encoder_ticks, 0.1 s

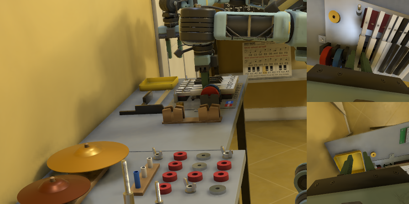R joints 139 38 -104 80 -77 88 -51, 606 -260 105, 1 0 -100, -100 0 -1, 32. L joints 133 23 -101 112 -84 81 -92, 438 52 39, 1 0 -100, 1 -100 0, 17. Torso joints 317. Base. Camera 146 1732 468, 27 -93 -26, -96 -25 -11
3632,2481,860,2953,1174,3047,1473,32,3560,2306,903,3318,1088,2965,1001,17,317,0,0,2048

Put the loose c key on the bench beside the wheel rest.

3631,2481,860,2953,1174,3047,1472,32,3560,2307,903,3318,1088,2965,1001,0,317,0,0,2048
